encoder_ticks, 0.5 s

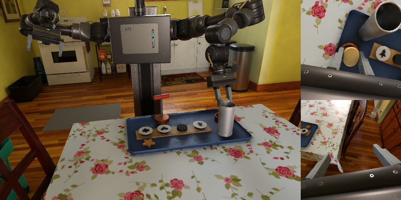R joints 116 76 -79 138 -73 -10 -64, 499 -363 316, 79 21 -58, 46 -83 32, 110. L joints 113 51 -124 114 -66 -17 -10, 553 400 90, 39 15 -91, 35 -94 0, 37. Torso joints 627. Base. Camera 1356 174 458, -91 -10 -40, -9 100 -4
3368,2910,1148,3614,1215,1936,1317,110,3337,2627,642,3341,1292,1852,1935,37,627,0,0,2048

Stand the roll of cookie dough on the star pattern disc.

3368,2909,1148,3615,1215,1935,1318,110,3323,2629,650,3336,1294,1844,1929,55,628,0,0,2048
